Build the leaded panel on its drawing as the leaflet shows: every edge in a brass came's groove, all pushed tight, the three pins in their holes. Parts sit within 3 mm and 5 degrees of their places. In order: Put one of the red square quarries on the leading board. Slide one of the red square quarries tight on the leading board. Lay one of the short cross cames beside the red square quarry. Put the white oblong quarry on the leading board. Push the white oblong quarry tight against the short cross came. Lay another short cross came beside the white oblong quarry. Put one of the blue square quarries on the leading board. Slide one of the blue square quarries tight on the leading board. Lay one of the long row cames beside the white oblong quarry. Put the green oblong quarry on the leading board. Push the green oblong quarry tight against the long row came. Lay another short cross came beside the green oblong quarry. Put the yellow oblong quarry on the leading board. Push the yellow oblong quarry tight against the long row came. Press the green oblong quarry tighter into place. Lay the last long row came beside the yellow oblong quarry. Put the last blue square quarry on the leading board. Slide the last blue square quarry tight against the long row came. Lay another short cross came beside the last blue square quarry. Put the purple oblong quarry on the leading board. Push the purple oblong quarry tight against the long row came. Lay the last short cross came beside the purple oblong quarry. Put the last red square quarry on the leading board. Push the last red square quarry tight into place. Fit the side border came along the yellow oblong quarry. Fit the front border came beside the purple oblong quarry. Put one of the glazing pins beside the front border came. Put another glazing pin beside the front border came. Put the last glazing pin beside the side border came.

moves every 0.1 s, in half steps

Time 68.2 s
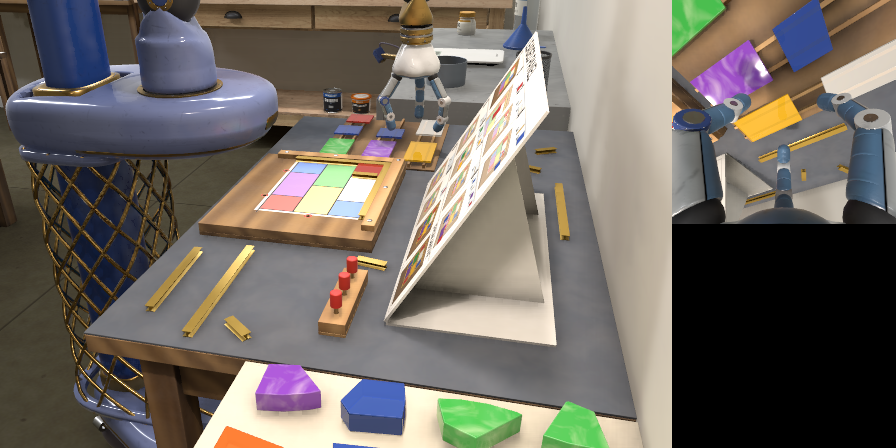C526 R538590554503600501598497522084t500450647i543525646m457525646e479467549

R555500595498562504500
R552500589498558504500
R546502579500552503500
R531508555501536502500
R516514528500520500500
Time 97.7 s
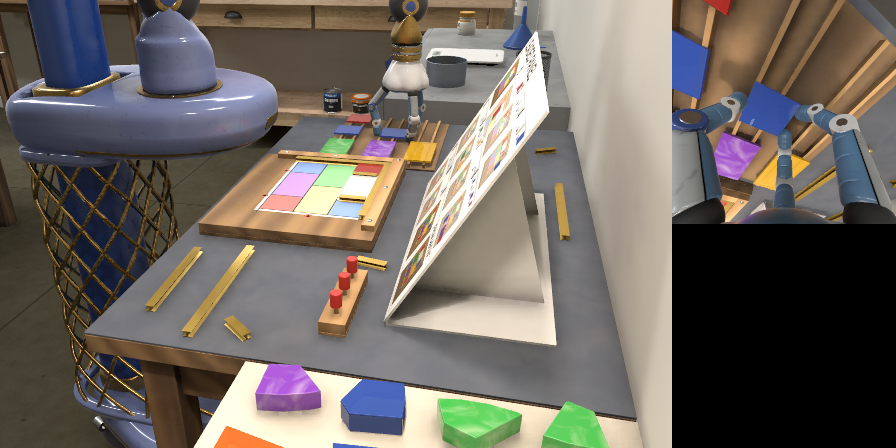C526 R532601568500600500597500475049t500447646i519512647m481512648e484473565

hold
R501492502
R502478499
R498456494
R493442482
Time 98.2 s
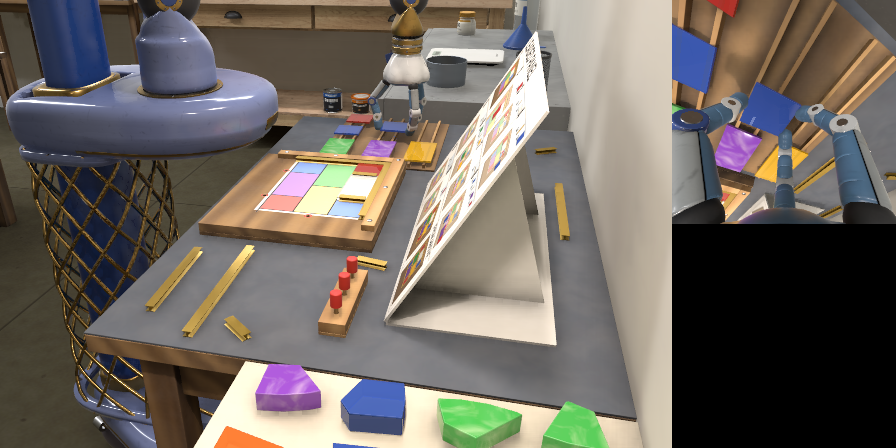C526 R532596567500600500597500475049t500448647i518513647m481513648e481470564

R481456443
R470480402
R463494385
R461498383
R461500383
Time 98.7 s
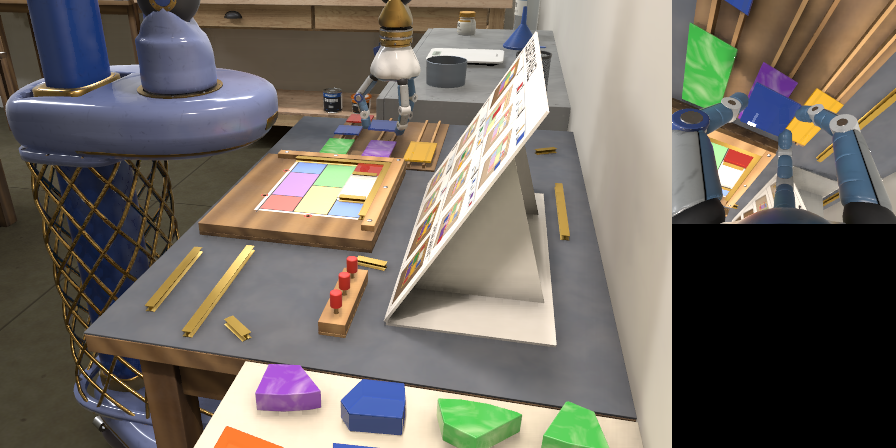C526 R524590542501600500597499475049t500448647i519513647m481513648e474463551

R461500383
R461500383
R461500383
R463500382
R463500382500502500500
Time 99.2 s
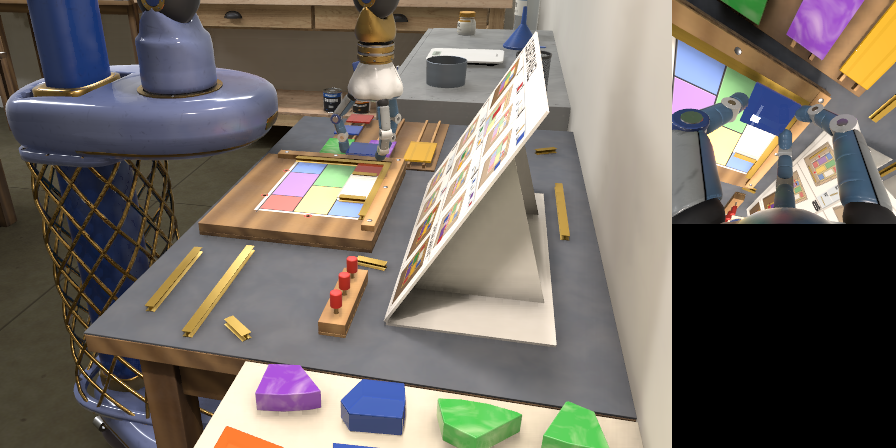C526 R513590510500600500597500475049t500448647i519513647m481513648e470462534

R461500383
R461498383
R462500388
R465500394
R473504418
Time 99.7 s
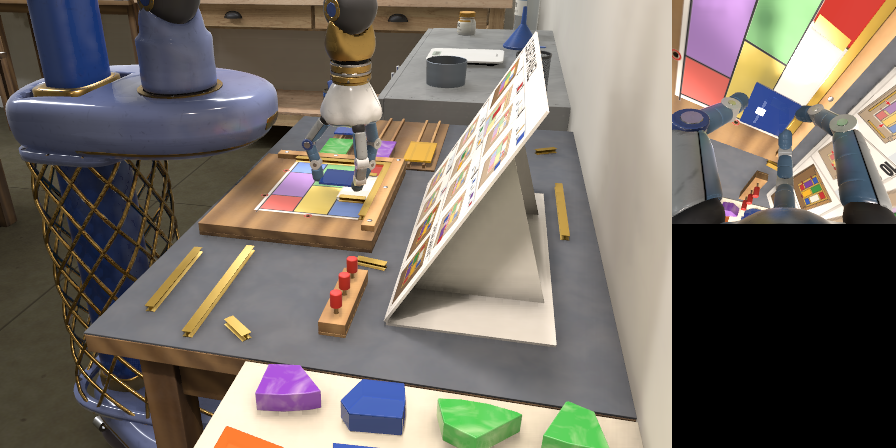C526 R502590478500600501597500475049t500448647i518513647m481513648e466466517

R483506449
R493504477
R499500493
hold
hold
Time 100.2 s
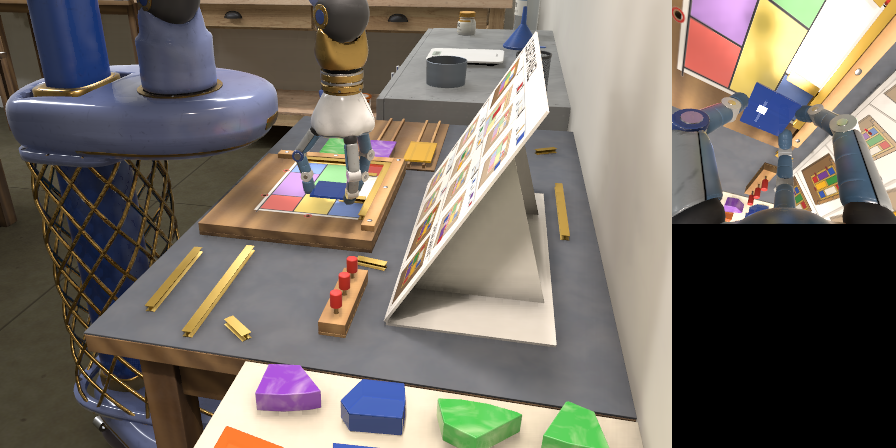C526 R500591471500600500597500475049t500448647i518513647m481513648e465468513

R498516501500502500500
R498532501
R501532502500502500500
R501522502
R500510500
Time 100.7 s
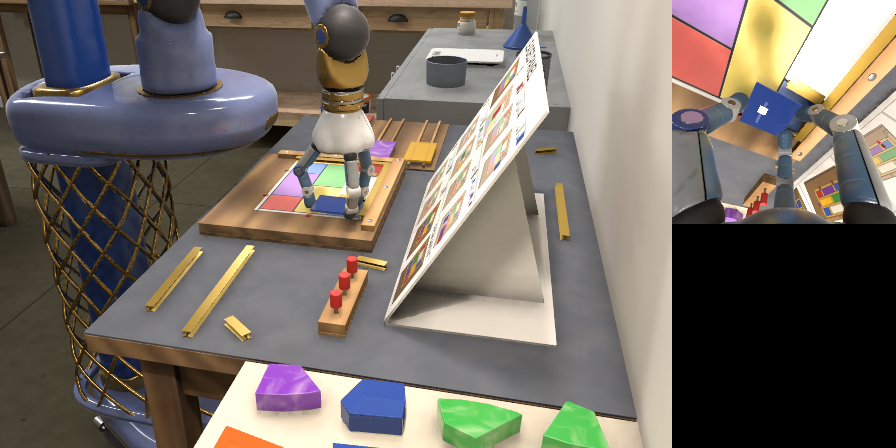C526 R500597471500600500596500473048t500448647i519513647m481513648e468471510

hold
R500502500t500500501m501498500
Ri498498499
Rt500494500i502502500m498501500
Rt500494500i502502500
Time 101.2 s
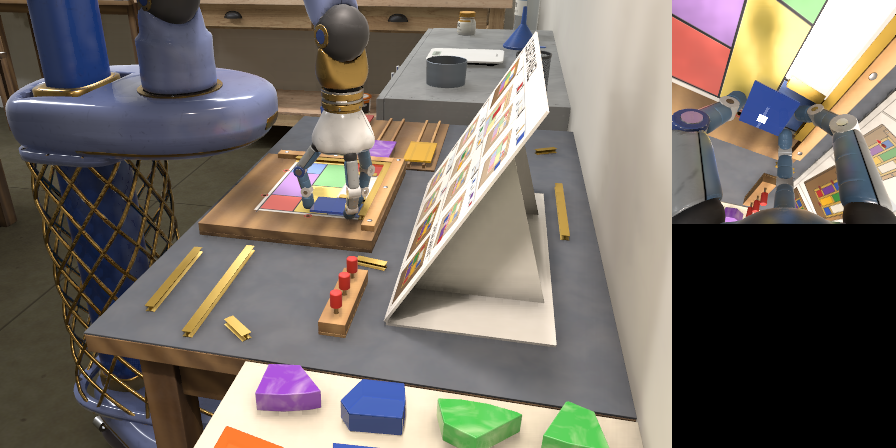C526 R500597471500600500596500473051t500443647i519513647m482513647e468471510

Rt500494499
Rt500495499m498502500
Rt500498500m497502501
Rt500501500m497503501
Ri501500501m497502501
Rt500501500
Rm498501501
R500502500m500500501
Rm501499501
Ri501500500m502499500
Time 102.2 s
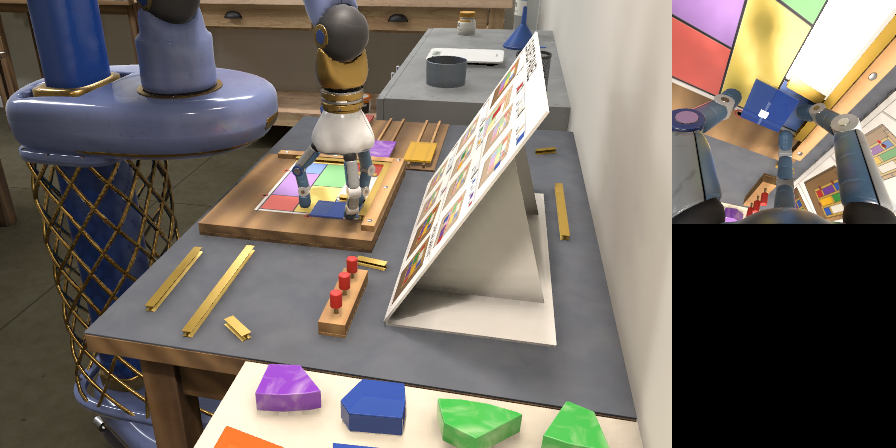C526 R500597471500600500596500473056t500439647i521513647m481514647e468471510

hold
R498500501t500501500m501499500
R496488501501494502500m500499501
R490478498501484502500i499500500m499499501
R475482492501462502500i500500499m498500500
R461494488500440503500
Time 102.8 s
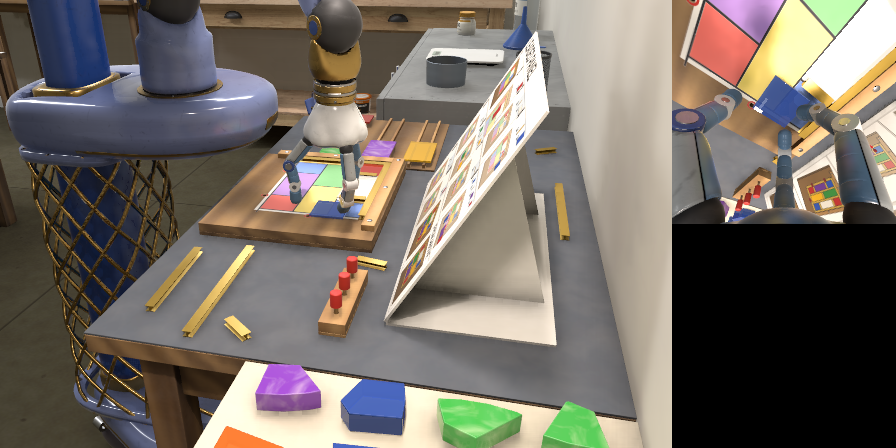C526 R496594470499600500600501494056t500440647i520513647m480513648e464469510

R454498486500430503500i501499500m499500499
R454500489501430504500i501499500
R460504490500438503500
R468508490500450503500
R482514494498472501500m499500500
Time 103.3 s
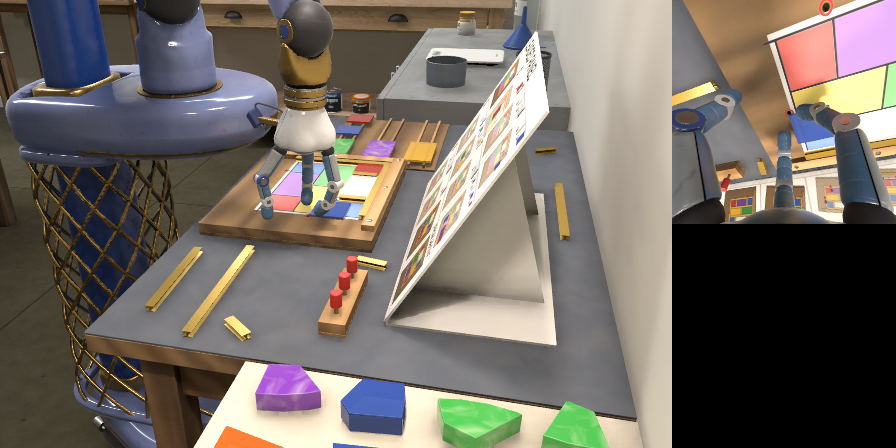C526 R485595467497600498587504549056t500440647i521512647m479513647e456468505

R496518498498492501500
R513512497
R529504494
R532502491m498501500
R529502491m497502501
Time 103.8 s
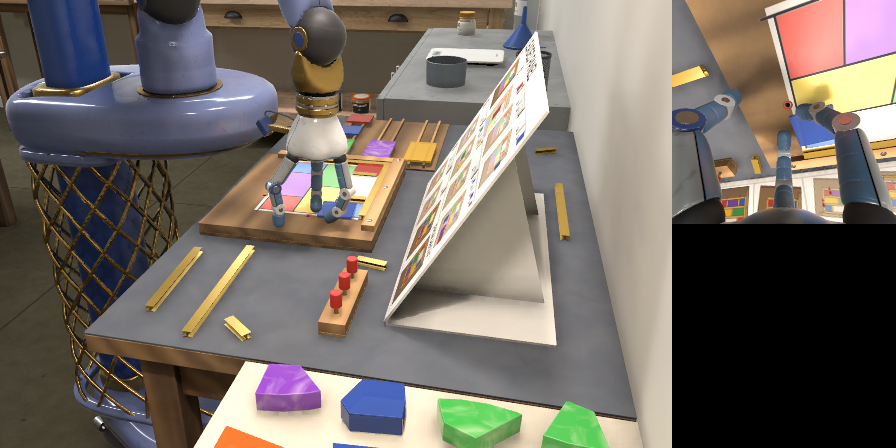C526 R490597465496600498587505550055t500440647i521511646m480512646e459470504

R525502495i500502501m495503501
R520502496m494504502
R512502498i501504501m494504502
hold
Ri500506501m496503503
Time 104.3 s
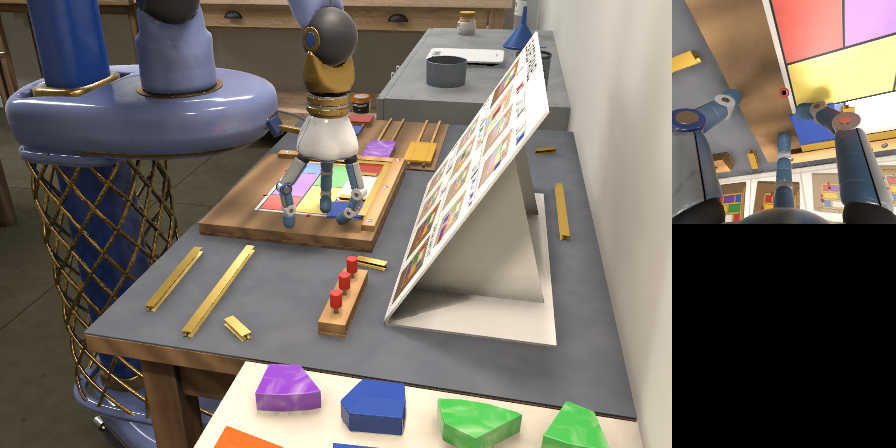C526 R494597465496600498586504550058t500440647i522512647m478513646e461472504

Ri499506501m497502503
R493504501i498506500m498501502
R484504503i496505500m499501502
R480504504i495501499m501499500
R480506507i497496498m504495498
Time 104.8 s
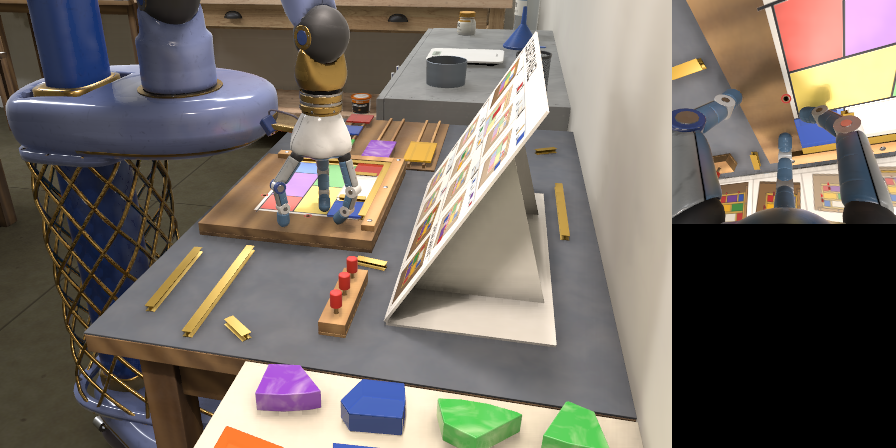C526 R491597465497600497586504550060t500440647i519517647m476516648e459470504

R488506510i501495499m507491496
R497504515m508490496
R504502517m507493496
R506500519i503499501m501500499
R506500519i505500502m497505502
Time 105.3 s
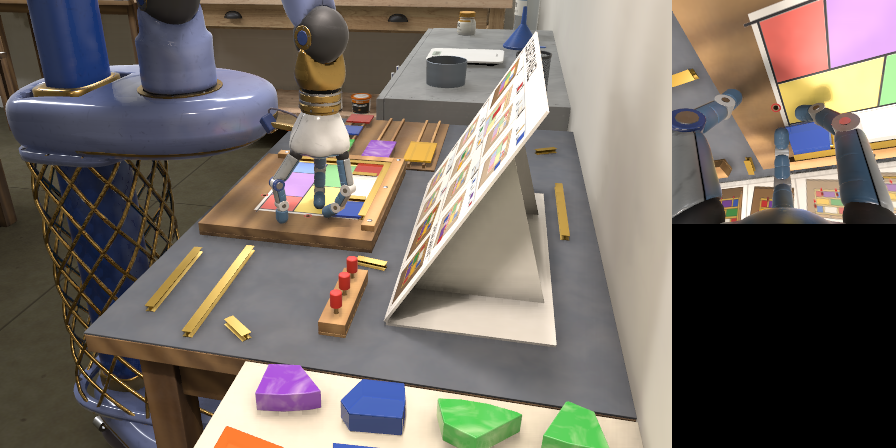C526 R491597470496600498587504550051t500440647i520511646m484506644e460470506

R504500517i506501503m495506503
R503500510i506502503
Ri506504503
Ri505506502m498504501
Ri504507502m497506502
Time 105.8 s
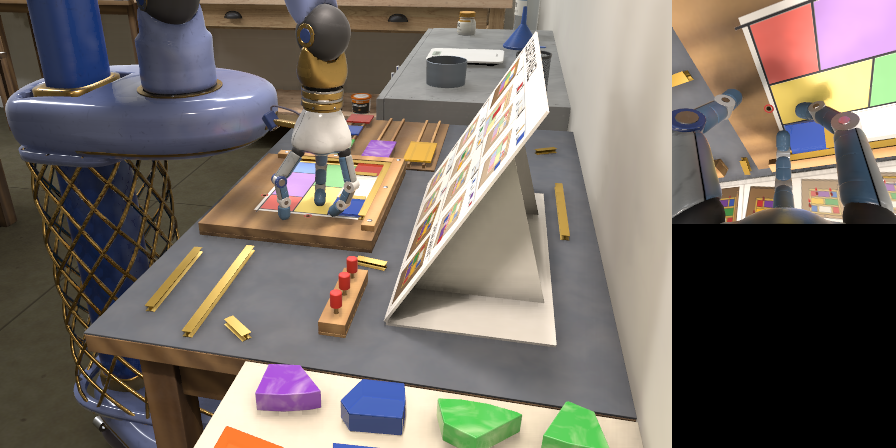C526 R491597471496600498587504550056t500440647i522511647m479511646e460469507

R505504493i503509501m497507502
R511504485i502508501m498507502
R518504484i499507500m498505501
R519504492i496502499m498501500
Ri493497498m497497500
